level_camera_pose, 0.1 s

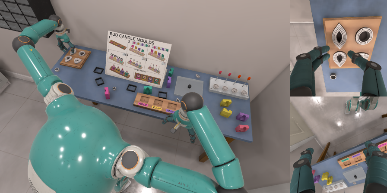R 171 718 302, 0 100 0, -76 0 64, 126, tips 0 -75 146, 12 74 147, -12 74 147. L -534 865 973, 1 100 1, 95 -1 -32, 45, tips 0 32 145, 12 -30 146, -12 -30 147. Base. Camera 929, 2 83 56, 100 -3 0
R543680325500600500424500564126t500500500i500500500m500500500 L366716493501600501595499468045t500500500i500500500m500500500 B500500500

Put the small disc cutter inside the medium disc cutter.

L361716481501600501598499481045i500499500m500499500
